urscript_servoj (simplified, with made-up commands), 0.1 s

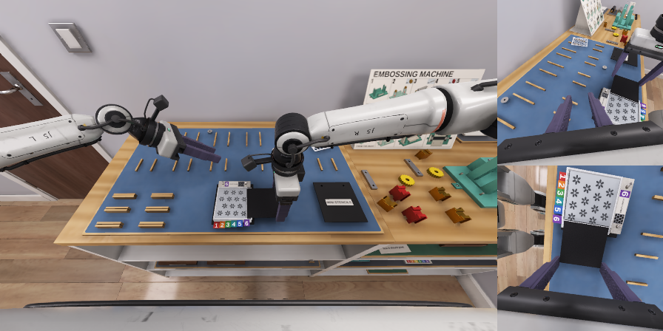R joints 98 26 -110 111 -89 74 -7, 389 -90 897, 0 -4 -100, 100 0 0, 100. L joints 82 57 -94 102 -67 40 -26, 519 114 965, 24 -69 -68, -86 -48 18, 40. Torso joints 390. Base. Head 0 50. Camera 147 0 1355, 64 0 -77, 0 -100 0
right: servoj([1.7154, 0.4559, -1.9256, 1.9322, -1.5545, 1.2935, -0.1203])
right: rq_move(57)
left: servoj([1.4387, 0.9936, -1.6333, 1.7775, -1.1744, 0.7040, -0.4585])
left: rq_move(175)
set_torso([0.390])
set_base([0.000, 0.000, 0.0000])
set_head([-0.0007, 0.8741])

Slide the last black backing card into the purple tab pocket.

right: servoj([1.7082, 0.4142, -1.9160, 1.9082, -1.5494, 1.2969, -0.1091])
right: rq_move(65)
left: servoj([1.5422, 0.8996, -1.7224, 1.6648, -1.2636, 0.7168, -0.2582])
left: rq_move(174)
set_torso([0.388])
set_head([0.0016, 0.8729])
